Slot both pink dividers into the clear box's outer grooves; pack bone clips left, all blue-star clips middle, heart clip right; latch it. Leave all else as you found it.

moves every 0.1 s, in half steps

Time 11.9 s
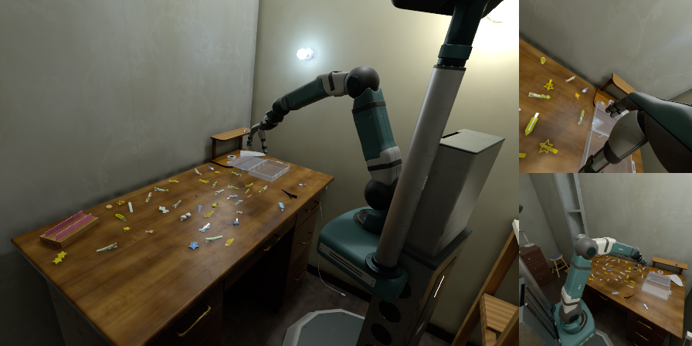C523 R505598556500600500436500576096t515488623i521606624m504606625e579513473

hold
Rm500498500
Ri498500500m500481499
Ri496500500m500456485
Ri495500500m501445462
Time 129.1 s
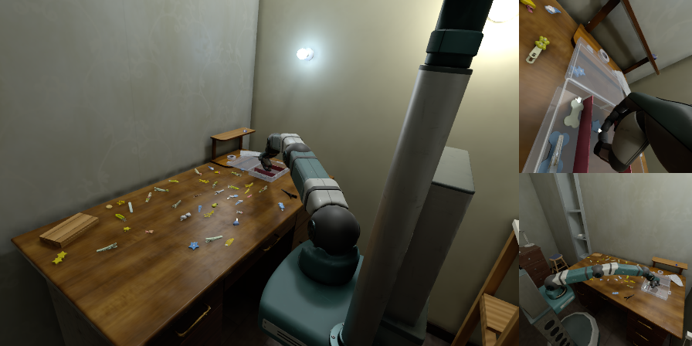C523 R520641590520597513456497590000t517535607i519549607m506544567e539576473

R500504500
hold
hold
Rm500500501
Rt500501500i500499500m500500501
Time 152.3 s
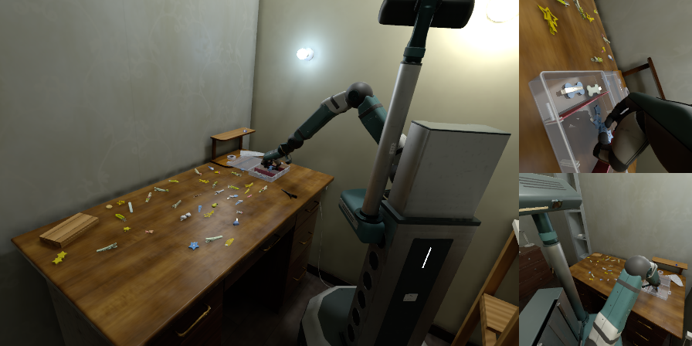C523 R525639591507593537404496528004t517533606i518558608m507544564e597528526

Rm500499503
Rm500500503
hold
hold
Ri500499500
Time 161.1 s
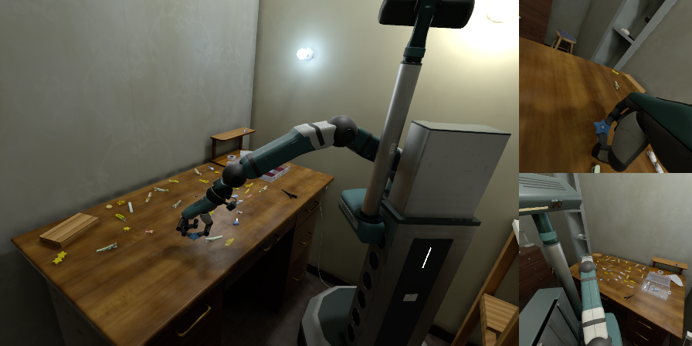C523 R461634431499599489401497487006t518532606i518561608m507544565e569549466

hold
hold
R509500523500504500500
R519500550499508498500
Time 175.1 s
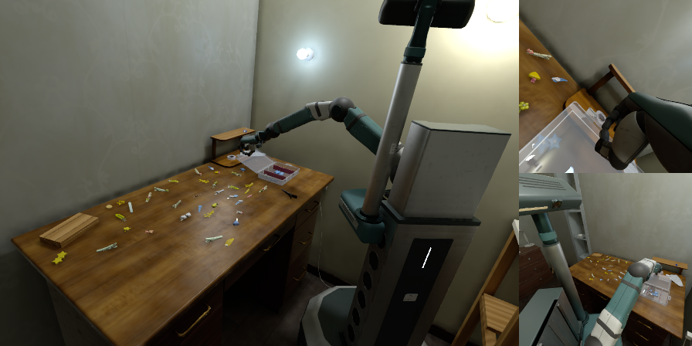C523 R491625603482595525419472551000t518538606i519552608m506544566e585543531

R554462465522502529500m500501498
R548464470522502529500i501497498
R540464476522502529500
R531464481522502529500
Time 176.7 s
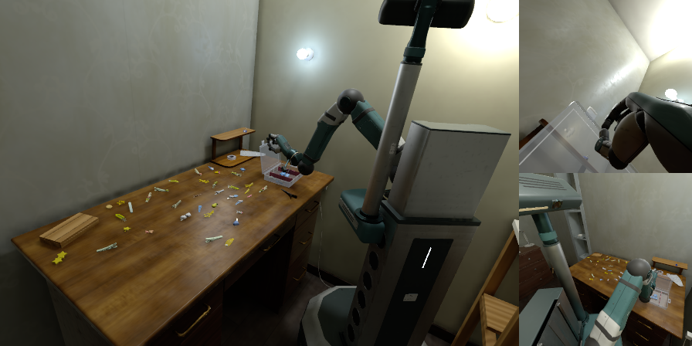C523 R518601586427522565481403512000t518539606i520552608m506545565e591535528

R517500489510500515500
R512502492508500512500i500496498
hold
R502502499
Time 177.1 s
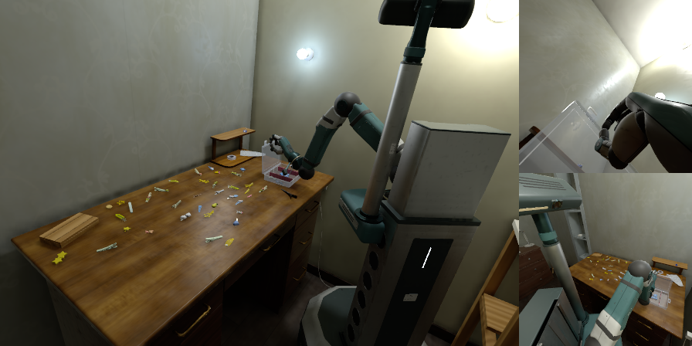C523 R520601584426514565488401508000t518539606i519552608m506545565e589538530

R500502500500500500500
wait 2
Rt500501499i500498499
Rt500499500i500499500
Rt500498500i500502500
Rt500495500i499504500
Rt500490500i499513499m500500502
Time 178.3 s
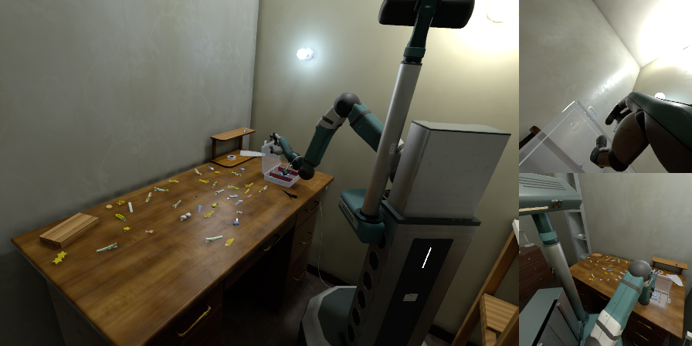C523 R520601584426514565488401508013t517527607i517567608m506543570e589538530

Rm500501504
R506500498m500500502
R515500493
R521498490499502498500
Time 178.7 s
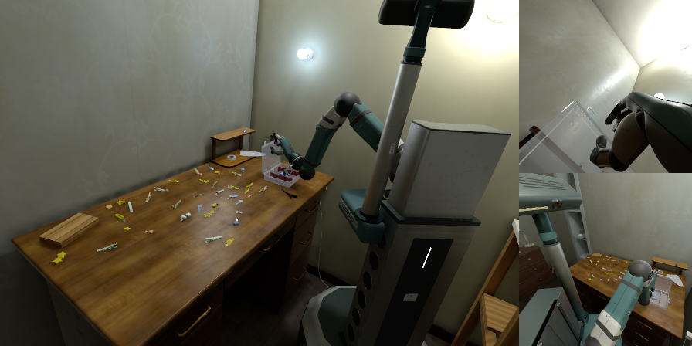C523 R521601584426514565488401508013t517527606i517567608m506543574e589538530

R524496488496502493500
R519494492491502484500
R512490495485502476500
R504488502481502469500
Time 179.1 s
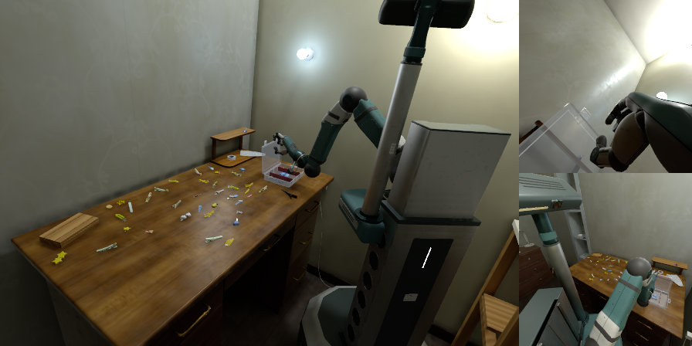C523 R525600582429525565478403514013t517527606i517567608m506543574e594531527

R500488503481502466500
R498490504481502466500
R497492505480502467500
R495492507480500467500
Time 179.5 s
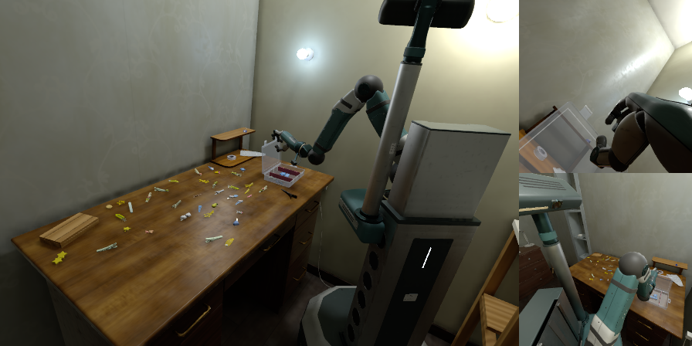C523 R525599583438549561457414526013t517527606i517567608m506543574e603520519

R495490507481500466500
R494492505481500466500
R495494507481500466500
R495496507480498467500
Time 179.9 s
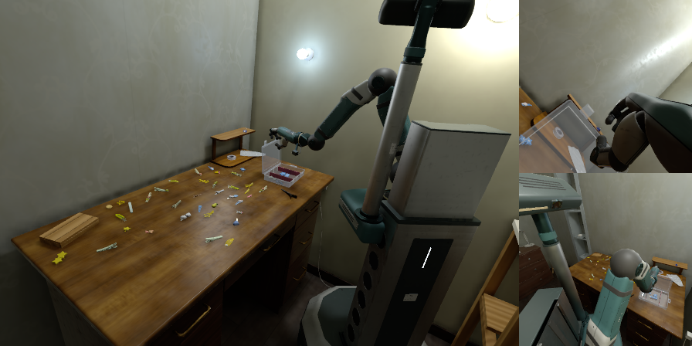C523 R524599584452570554438430536013t517527606i517567608m506543574e611513512

R495496507480498467500
R495496504483498470500
R495496504485498473500
R497498503487498479500
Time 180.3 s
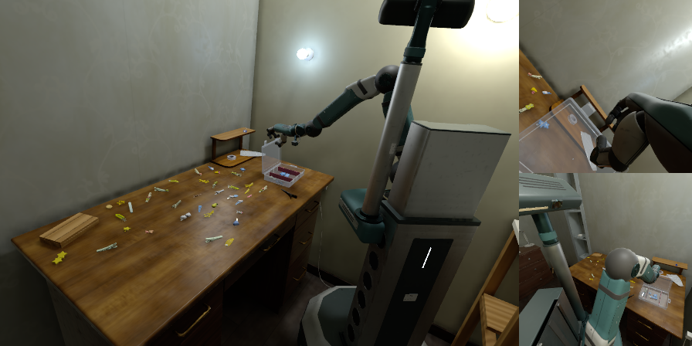C523 R524599585468584544425449543013t517527606i517567608m506543574e615511509

R498498501491498484500
R500500500494498490500
hold
hold
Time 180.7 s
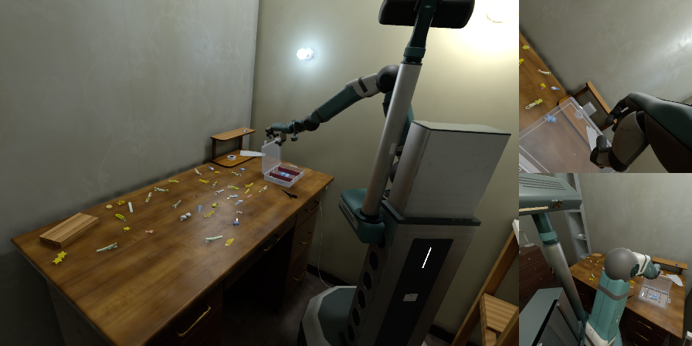C523 R524599585475588539421458544013t517527606i517567608m506543574e615510508

R500500500500500500500
hold
Rt500499501i500501502m500500501
Rt501494509i499508511m499501512
Rt500480517i500523517m498510532
Rt499470516i502531513m498538546
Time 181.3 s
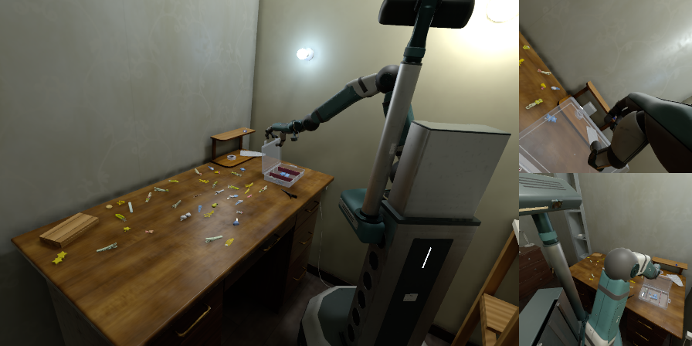C523 R524599585475588539421458544036t518514620i516584623m505547598e615510508

Rt498469507i504525505m499559537
Ri504512500m500545519
Rt498490498i503506499m500526502
Rt499496499m500512499
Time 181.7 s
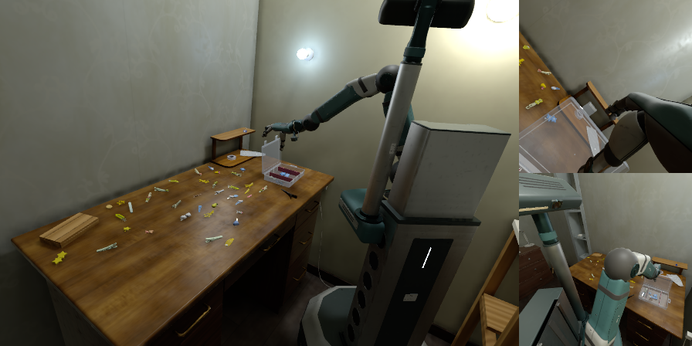C523 R524599585475588539421458544096t515489623i521604625m504600626e615510508

hold
hold
hold
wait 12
R501510502t500510501i500495501m500494500
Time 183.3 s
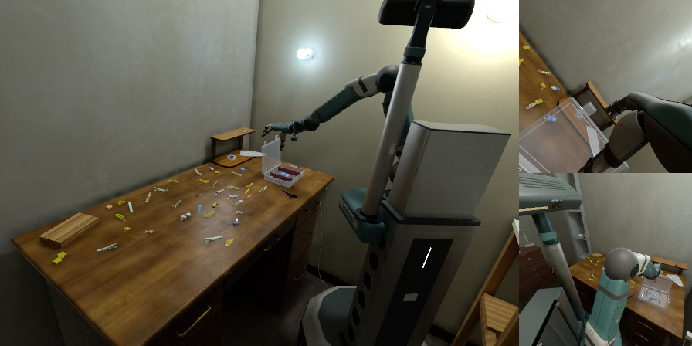C523 R524599585475588539421458544096t515488623i521605624m504606625e615510508

R500518503t500517501i500488501m500488500
R498526501t500516501i500486501m500488500
R500526500t500514500i500489500m500488500
R503526497t500512500i500489500m500488500
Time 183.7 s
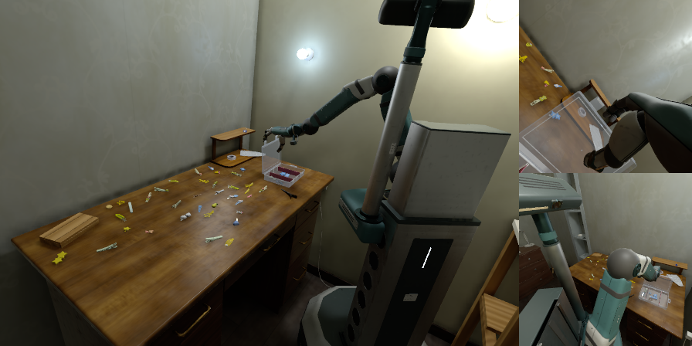C523 R524604585475588539421458544068t515508624i521590626m504591625e613512510

R506522498t500507500i500489500m500488500
R513512494i499500500m500499500
R518502490t500507500i500499500m500500499
R524494488t499500500i500499500m500499500
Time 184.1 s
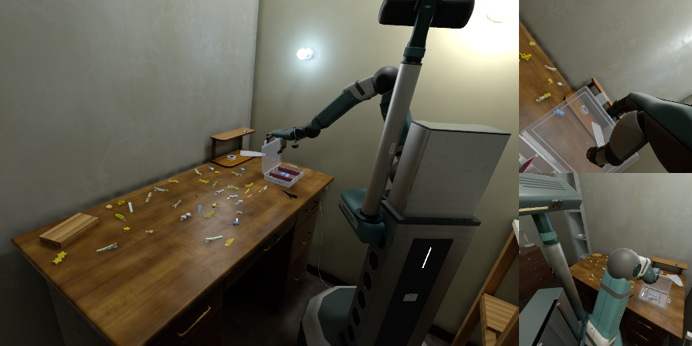C523 R526606583475588540421458544054t515515624i521584626m504585625e613512510

R524492488502500499500t500503500i500494500m500496500
R524496488t500503499i500494499m500496500
R521498487t500505500i500495500m500496500
R524498488t500498500i500499500
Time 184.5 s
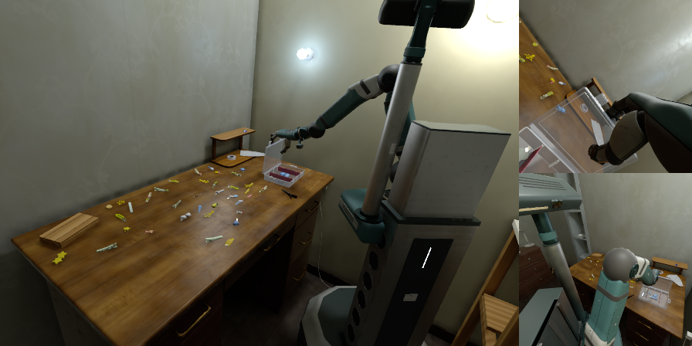C523 R531605581476588540421458544046t515519624i521578625m504580625e617510508

R524498488500500500500i500501500
R524500488
R521504487502500499500
R522504489
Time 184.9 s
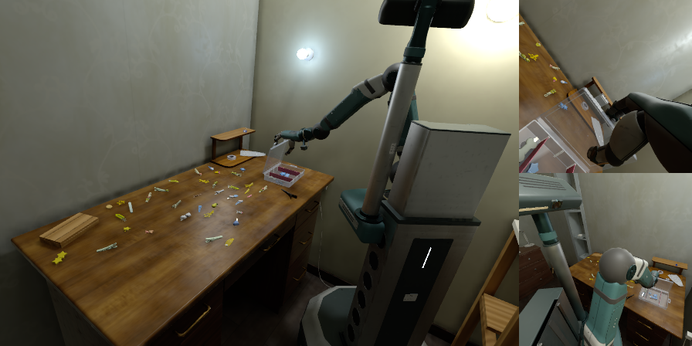C523 R536605578476588541421458544050t515515624i521579625m504579625e620508505

R522506489
R518506490
R510504494500500500500
R498496501
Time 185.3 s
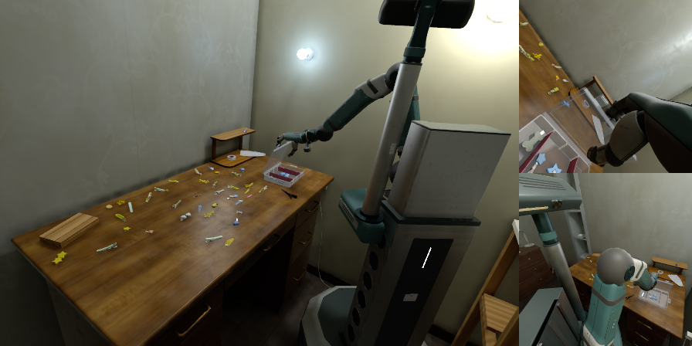C523 R539606576476588542421458544050t515514624i521579625m504579625e621508504

R490488506
R494474502
R506460498
R516448491
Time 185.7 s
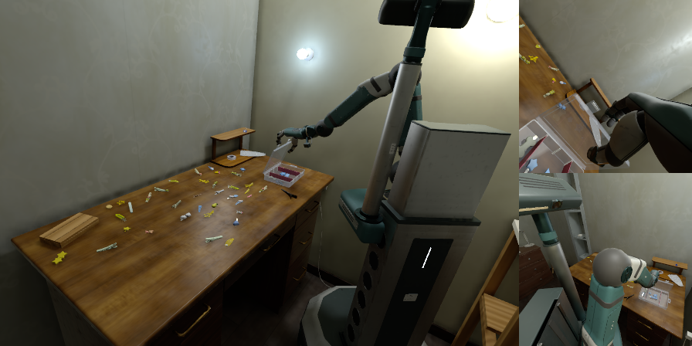C523 R538600577476588542421458544050t515514624i521579625m504579625e624507502

R516446491
R510462494
R506484498500500500500
hold
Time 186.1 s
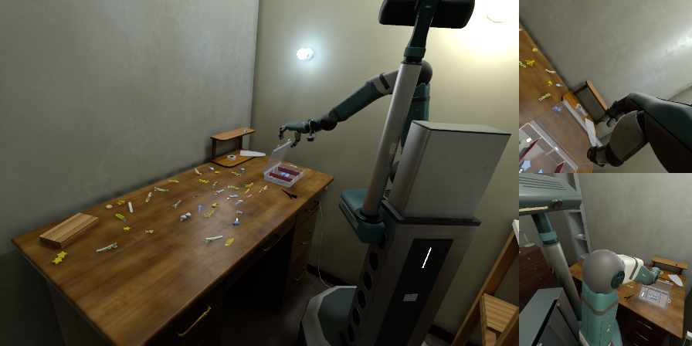C523 R540594575477588542421458544050t515514624i521579625m504579625e629505497

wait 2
Rt500497501i499504501m500495498
Rt500489502i498511502m500483489
Rt501485501i496521500m501470471
Rt500480499i495520498m502471458
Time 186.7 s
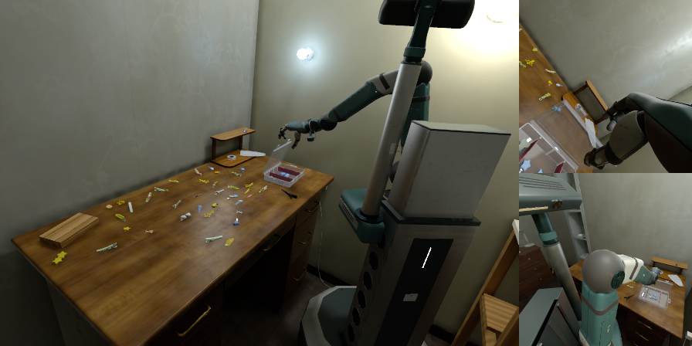C523 R540594575477588542421458545056t515505626i519592627m504560612e629505497

Rt500485498i496511498m502484465
Rt500489498i498506498m501494479
Rm500499491
hold
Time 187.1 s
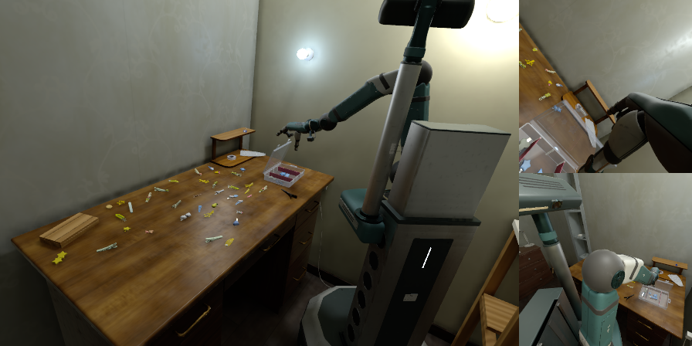C523 R540594575477588542421458545070t515489623i515605624m506544576e629505497

R496500501t500509501i500495501
R478500508499496496500t500516500i500489501
R453498516498492488500t500515498i500487501
R424498525497488481500t500511493i500487494
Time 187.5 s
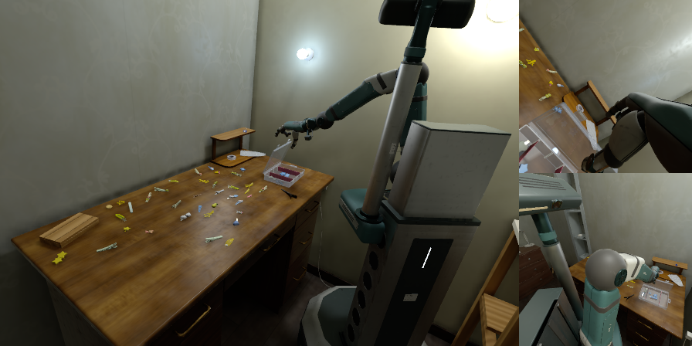C523 R536594577479589541419461543051t516503624i515594625m506544574e626506499

R404496532497484479500t500512485i500487487
R394496535496484477500t500510485i500488483
R391496535498482476500t501511489i501490488
R391500535499482477500t501511495i501490495
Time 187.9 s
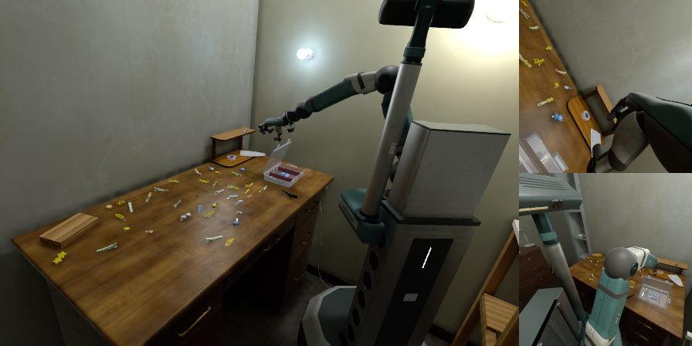C523 R516593584490592537409476534029t516516608i516577609m506544574e612512509

R391506535497484479500t501510498i501491499
R397524533497484479500t500501499i501498499m500500499
R405544531499484480500t500499500i501497500m500499500
R426570524498488486500t500499500i500498500
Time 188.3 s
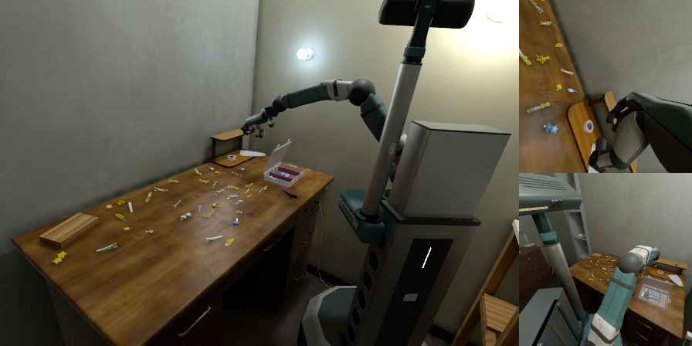C523 R496598591501594534403492523020t517523606i517571607m506544574e594527520

R448590516501492492500t500501500
R472604508500496497500
R488608502t500503499i500497499m500500498
R497604500t500501500i500499500m500501500
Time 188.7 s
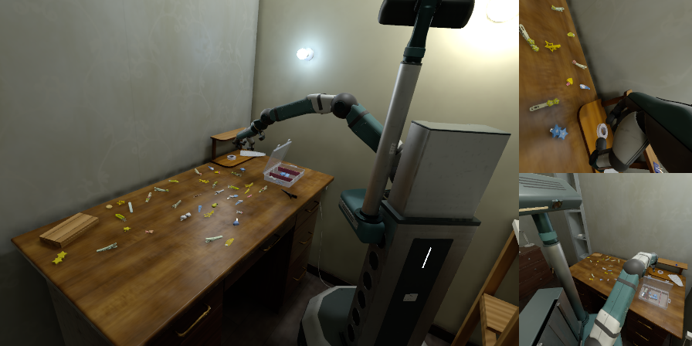C523 R488618593504594534402497520016t517524606i517568607m506543574e584540526

R500592500t500503500i500497499m500501498
R502570499t501501501i500501501m500500501
R502544499i500501500m500500501
R502524499
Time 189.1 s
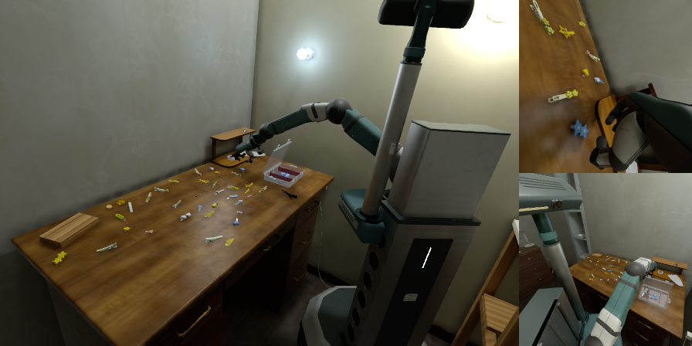C523 R488633593503594534402496520014t517526607i517567608m506543574e581545528

R500514500
R500508500
hold
hold
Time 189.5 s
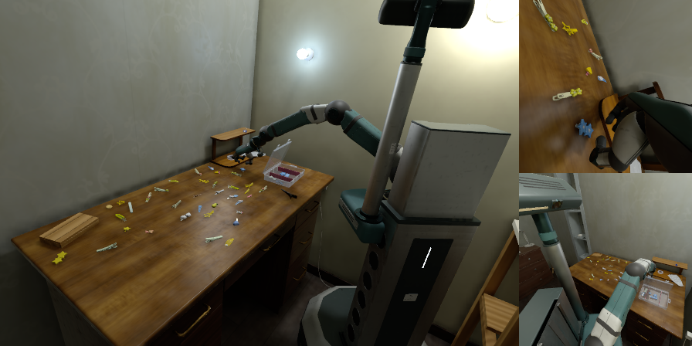C523 R488635593503594534402496520015t518526607i517568607m506543574e581546528

hold
R505514496
R508528494
R506534492500498500500
R503528495
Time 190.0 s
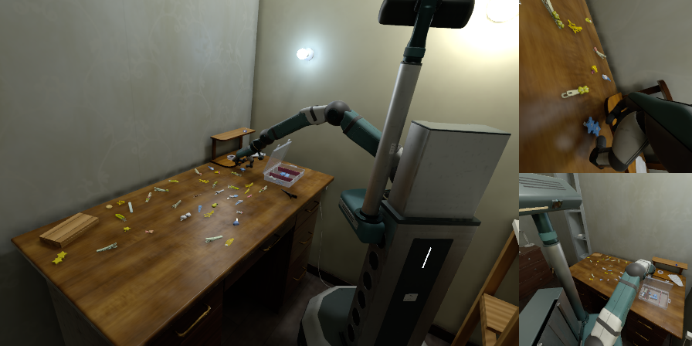C523 R489639592503594534402496520015t518526607i517568607m506543574e580547528

R502522499
R501516502500500500500
R500510500
R500506500
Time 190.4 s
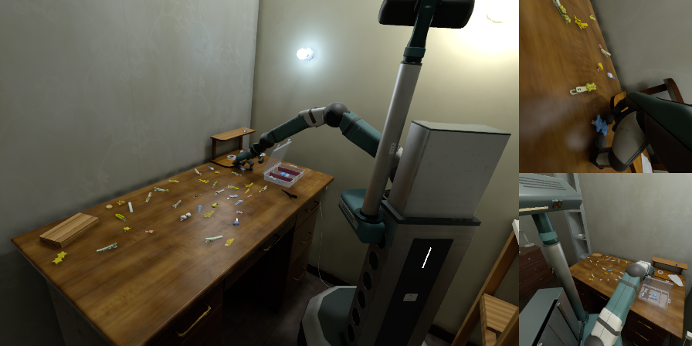C523 R490643592503594534402496519015t517526606i517568607m506543574e580549529

hold
hold
Rt500505500i500495500
hold
hold
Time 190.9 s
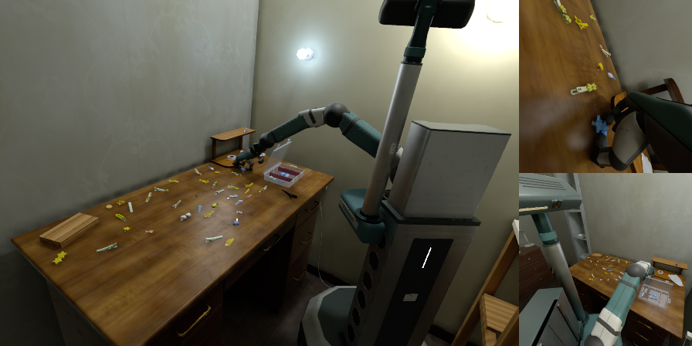C523 R490643592503594534402496519010t517529606i518565607m506543574e579549529

Ri501495500
hold
Rt501498500i501495500
Rt500496500i500496500
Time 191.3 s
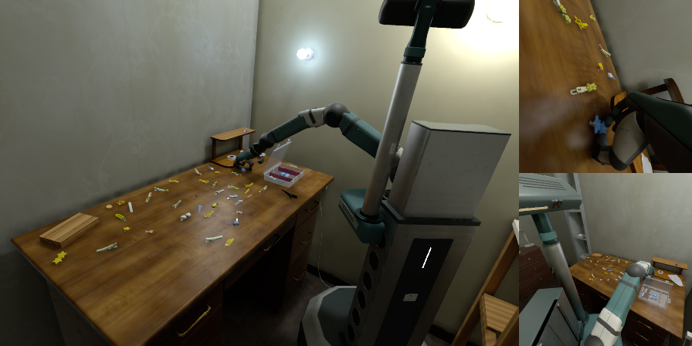C523 R489643592503594534402496519006t517531606i518560607m506543574e579549529

Ri500496500
Ri500496501
Ri500496501
Ri500496501
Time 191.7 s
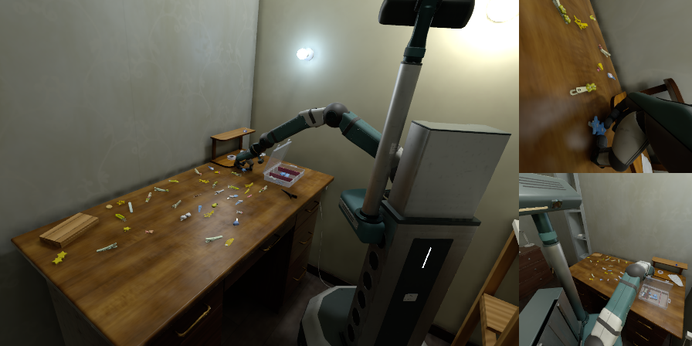C523 R489643592503594534402496519007t517527606i519556608m506543574e579549529

Ri501495500
Rt500501500i500499500
Rt501504499i501498498m500500498
R503502500t501505499i501497498m500500497
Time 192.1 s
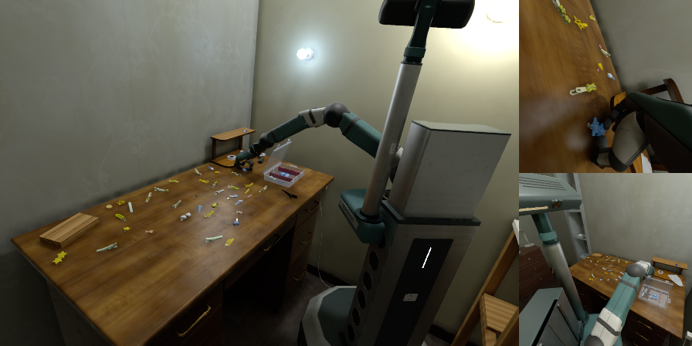C523 R489643592503594534402496519006t517528606i519554608m506543574e579549529

R502496499m500500497
R500490500i500496498m500500497
R500480500t500501498i500496498m500500497
R501470502t500500498i500497498m500500497
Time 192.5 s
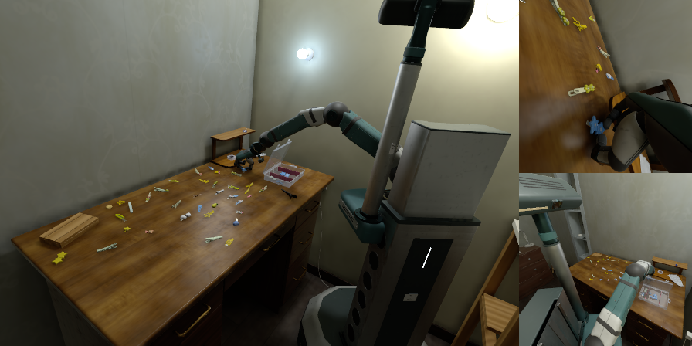C523 R489641592503594534402496519005t518529607i519556608m506544570e580548528

R500464500t499500499m500500497
R500466500
R500472500
R502482499
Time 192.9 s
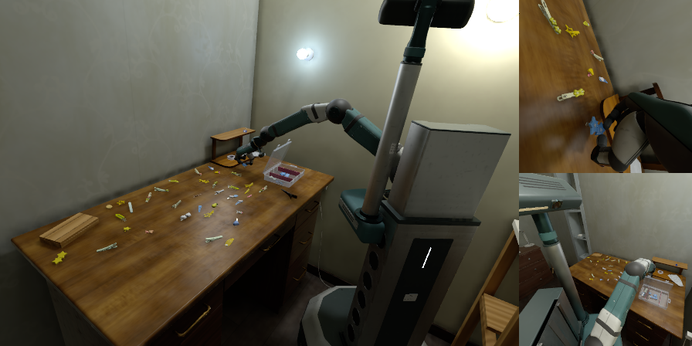C523 R490634592503594534402496519006t517529607i519555608m506544567e581544527

R500492500
Rm500500501
hold
hold
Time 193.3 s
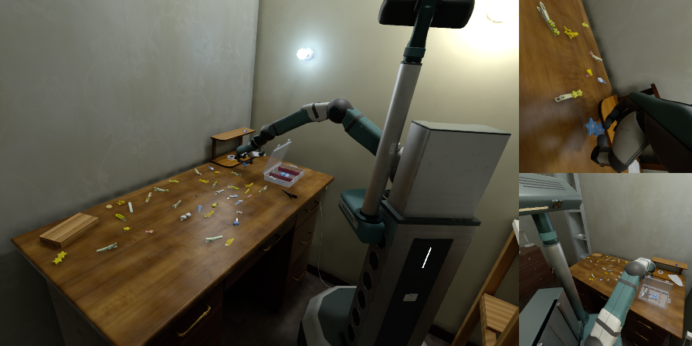C523 R489633592503594534402496519006t517529607i519555608m506544567e582544527

R501476502
R503448500t500502499
R512416498t501502499i500498500
R515422495t501505500i500498501m500500507
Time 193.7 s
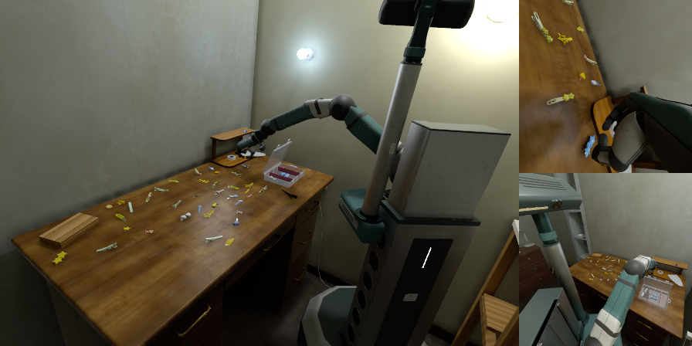C523 R490624592503594534402496519003t517530606i519553607m506544568e584539525

R510452499
Rt500504501
Rt500504500
Rt500504500
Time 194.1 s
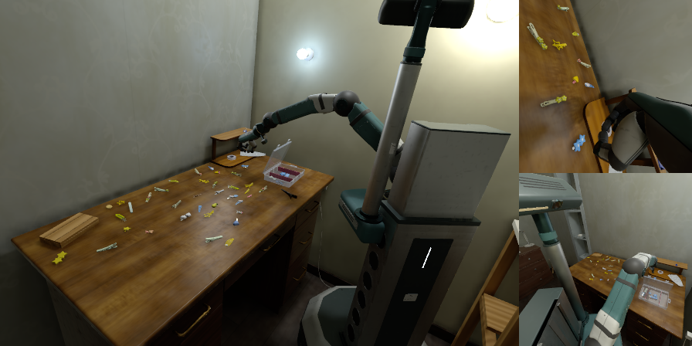C523 R491618592503594535402496519000t518535606i519551608m506543574e586536524

Rt500501500i500504500
R500500500t499488500i498518500
Rt498484500i497521500
Rt499486500
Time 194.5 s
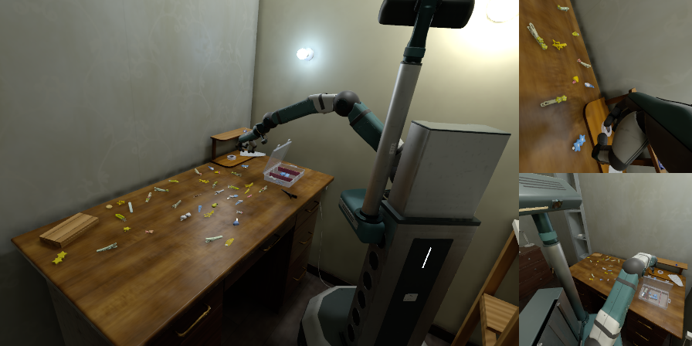C523 R491618592504594535402497519007t517531607i518562608m506543574e586536524

hold
hold
Ri500501500
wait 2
R503506503498504501500
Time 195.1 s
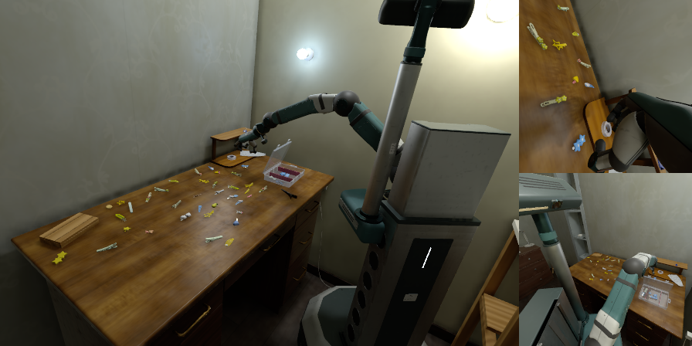C523 R491618592503594535402496519023t517521606i517573608m506543574e586536524

R506514508494510502500
R512526514488516505500
R514536517484522506500
R517542520482526507500
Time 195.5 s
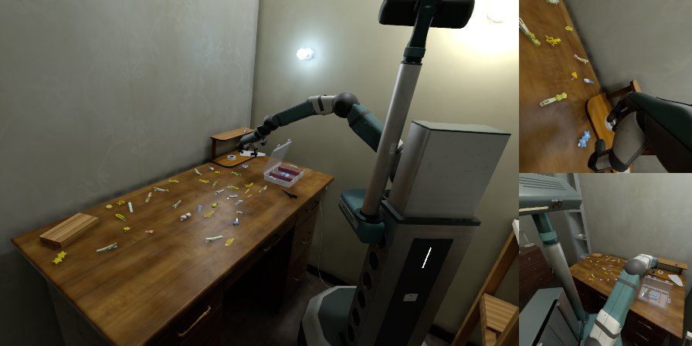C523 R493623594504596527405495530023t517521606i517573608m506543574e586538526

R517542520481528508500
R515540521481528508500
R517542523482528507500
R515538521485524507500
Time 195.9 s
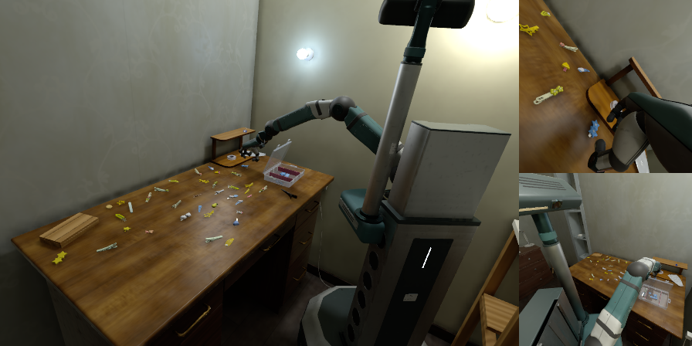C523 R496632597503599513413496548023t517521606i517573608m506543574e585543530

R513530515488520508500
R509520511491516505500
R506516508494510502500
R505510506496506501500
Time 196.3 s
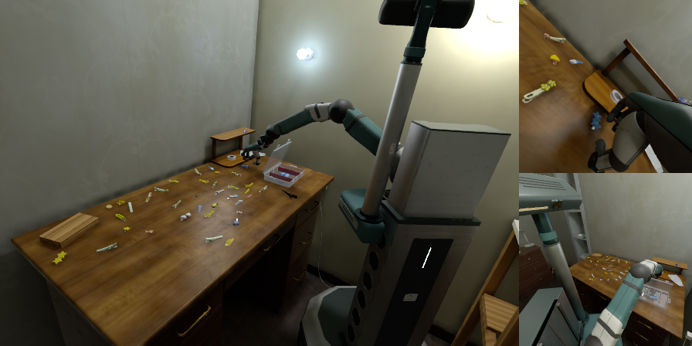C523 R498637600500600506419496558023t517521606i517573608m506543574e585545532

R504506505498504501500
R503502503498504501500
hold
R500500500500500500500
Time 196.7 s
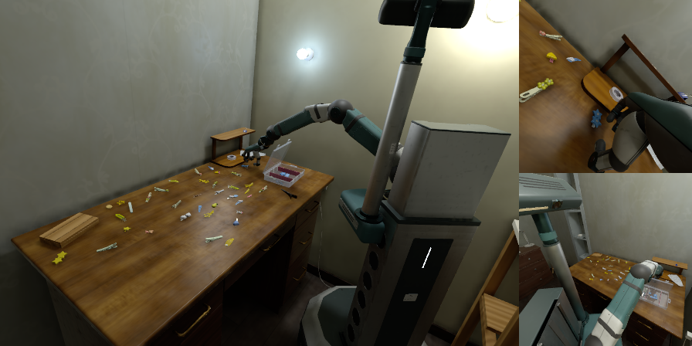C523 R499638600499600505420497560023t517521606i517573608m506543574e585546533

hold
hold
R500504500
R500512500
R498518501
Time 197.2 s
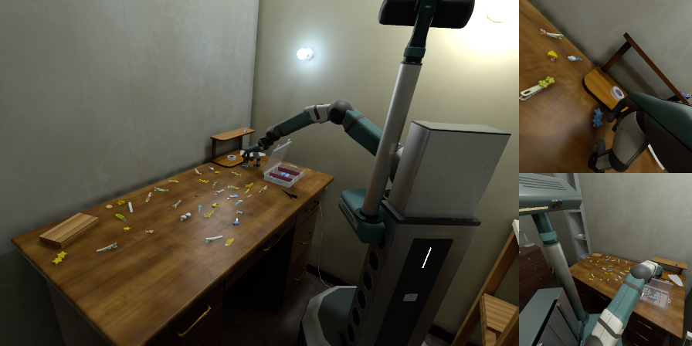C523 R499640600500600505420497560023t517521606i517573608m506543574e584547533

R498520501
R496518498
R495516494500498500500
R492510491
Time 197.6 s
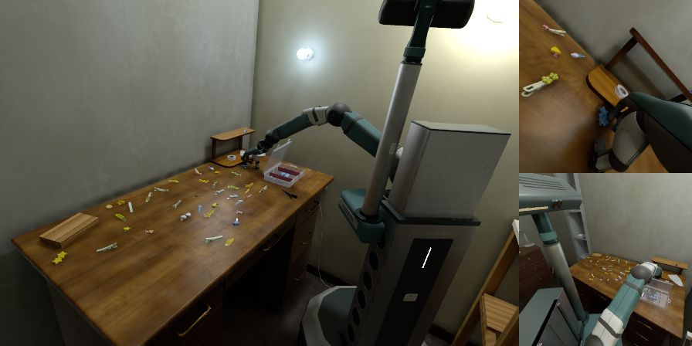C523 R498643600500600505420497560023t517521606i517573608m506543574e583549534

R490504488500496500500
R489500483
R492500481500496500500
R496500480
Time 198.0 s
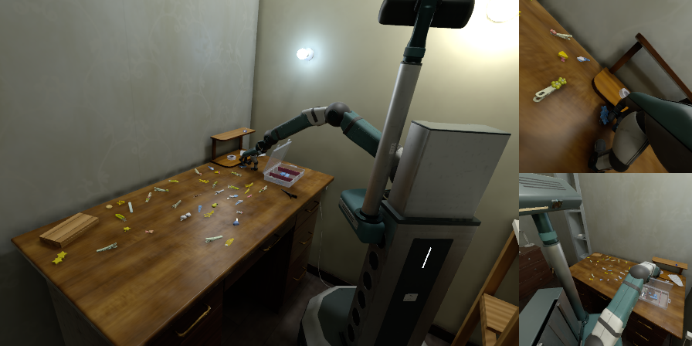C523 R496643596500600505419497558023t517521606i517573608m506543574e582549533

R496500480500498500500
R499500480500498500500t500499500
R502500480500498500500
R503500482500498500500
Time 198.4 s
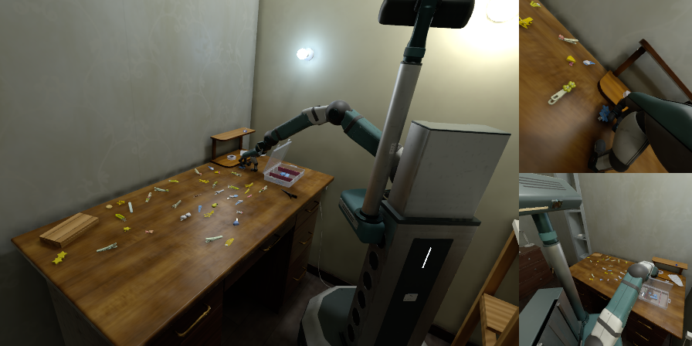C523 R496643592499600505418497557023t517520606i517573608m506543574e582547531

R504500486
R503496492
R502490499
R500482503
